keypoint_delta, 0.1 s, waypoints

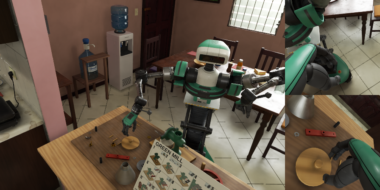R -48 926 1034, 0 100 1, -72 1 -70, 43, tips 15 17 125, 24 76 125, 7 76 125, -10 40 66, -21 39 60. L 670 730 1010, 29 96 -6, -13 -3 -99, 26, tips 15 -26 125, 24 -67 125, 6 -67 125, -10 -40 66, -21 -39 59. Base. Camera 1026, 2 52 85, 100 -4 0

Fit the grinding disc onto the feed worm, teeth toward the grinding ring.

R503520490498500497503500504t500500500i500499500m500500500r500500500l500501499 L501500501497500493499501502t500499500i500500500m500500500r500500500l500500500 B500500500
